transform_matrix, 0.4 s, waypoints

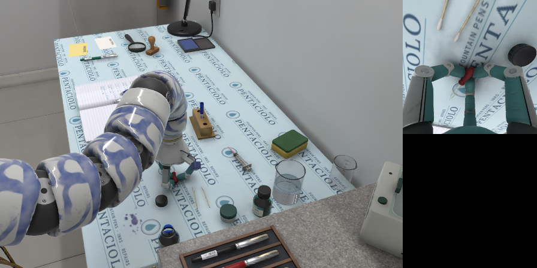R 469 231 -1, 0 0 -100, -98 -17 0, 14, tips 0 -18 132, 13 8 132, -10 6 132. Camera 484 -490 723, 7 79 -62, 100 -8 0
matrix: 0.173 -0.985 0.002 0.469 -0.985 -0.173 0.004 0.231 -0.004 -0.003 -1.000 -0.001; gripper: 0.014; thumb: 0.000 -0.018 0.132; index: 0.013 0.008 0.132; middle: -0.010 0.006 0.132

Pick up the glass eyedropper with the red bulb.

matrix: 0.172 -0.985 0.001 0.469 -0.985 -0.172 0.004 0.231 -0.004 -0.002 -1.000 -0.002; gripper: 0.000; thumb: 0.000 -0.011 0.129; index: 0.006 0.003 0.128; middle: -0.005 0.003 0.129
